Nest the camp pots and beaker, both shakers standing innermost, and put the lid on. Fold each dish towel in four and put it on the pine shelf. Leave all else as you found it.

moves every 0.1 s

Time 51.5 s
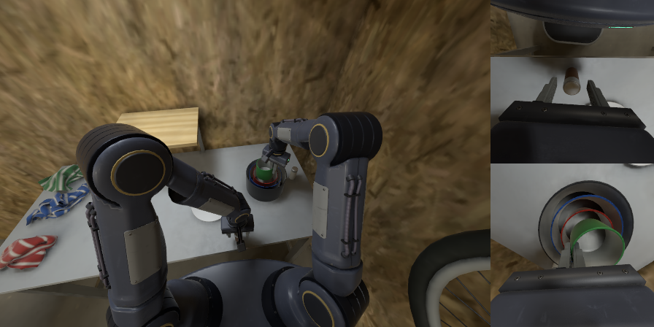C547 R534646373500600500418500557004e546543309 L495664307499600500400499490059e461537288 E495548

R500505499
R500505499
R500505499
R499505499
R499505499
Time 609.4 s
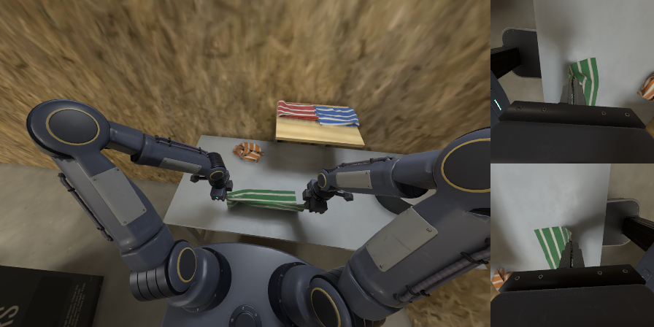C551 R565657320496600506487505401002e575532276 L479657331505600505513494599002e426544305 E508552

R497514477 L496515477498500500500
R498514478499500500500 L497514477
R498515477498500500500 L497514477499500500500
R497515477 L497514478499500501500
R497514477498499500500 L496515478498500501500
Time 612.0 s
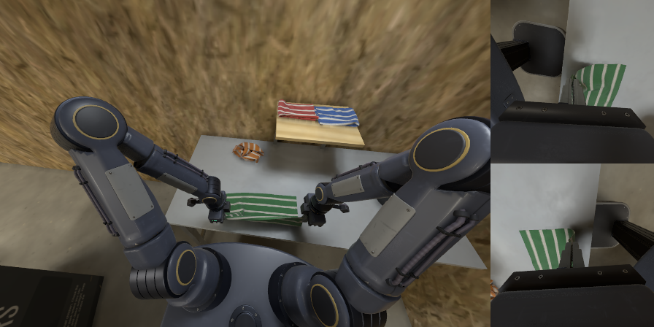C551 R564668312493600499495499400002e576536286 L478668314507600499505500600002e430545310 E508552

R502501523496499500500e503509514 L501501518494499500500
R501503523495499500500e502511518 L501503520493500500500
R501504523495500501500e501512520 L501504521493500500500
R501505522495500500500 L501505522493500500500
R501507522495500500500 L501507522492500501500
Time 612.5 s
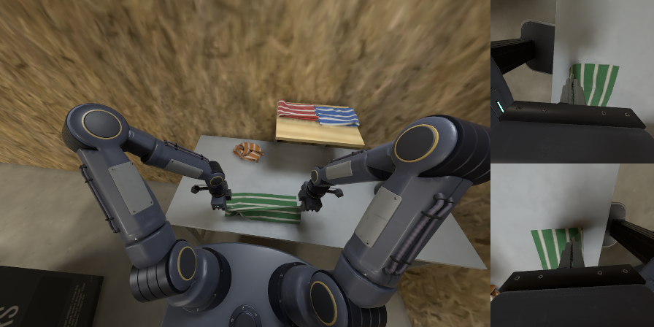C551 R565670325493599490496490401002e577542294 L479669325508599487504513599002e425553316 E508552

R501509520495500500500 L501510521492500501500
R502512519494500501500 L501512519492500500500
R501514517494500500500 L500514517492500500500
R501515516495500500500 L500515517493500501500
R501515515495500500500 L500515516493500501500
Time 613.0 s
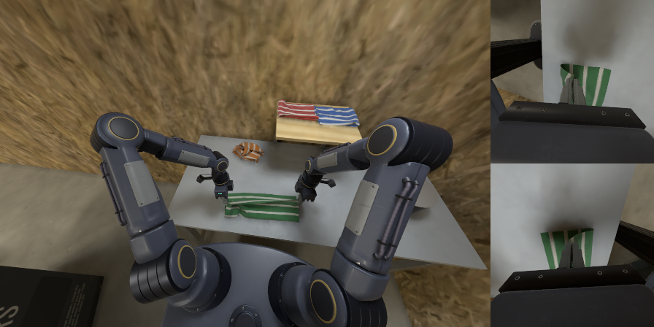C551 R565676334493598480496480402002e576552306 L479676335507596473504527596002e424565326 E508552

R501515515495500501500 L501515515493500501500
R501515513496500500500 L500515513494500500500
R501515511496500500500 L500515511495500500500
R501514508497500500500 L500514508496500500500
R500513507497500500500 L501514507496500501500
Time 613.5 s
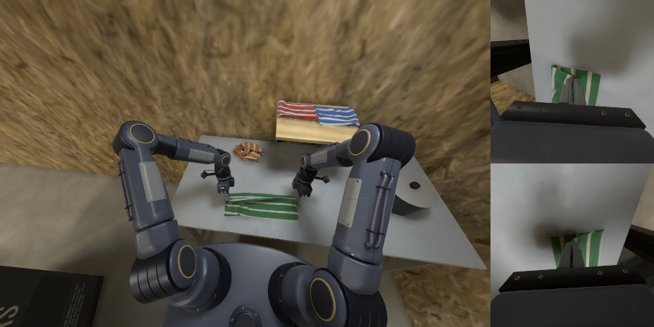C551 R565684341492596473496472404002e576562314 L480684341507592463504537593002e426577333 E508552

R501513506498500500500 L501513506496500501500e502521509
R501512506498500500500 L500512506497500500500e502519508
R500509504 L500509504498500500500e500514505
R500505502499500500500 L500505502e503508504
L500502501499500500500
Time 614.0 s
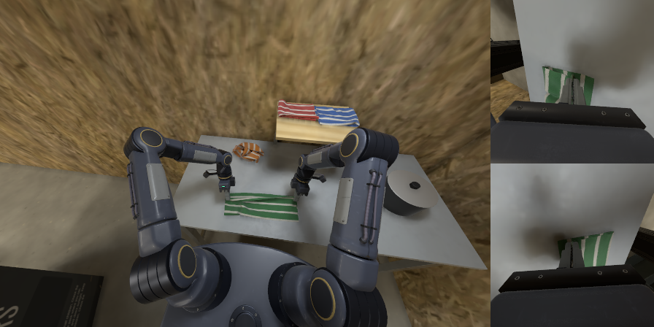C551 R565689344492595470496469405002e575568318 L480689344507591458503542591002e427584336 E508552

R500500500
hold
hold
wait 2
R501499500500500500510 L499499498
R501499500500500500507 L499498498
